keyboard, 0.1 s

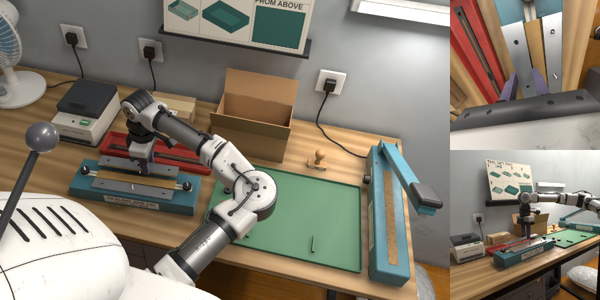R -179 848 703, 0 100 0, -16 0 -99, 31. Base. Camera 945, 4 74 67, 100 -5 0

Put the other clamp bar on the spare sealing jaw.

> f2 x10
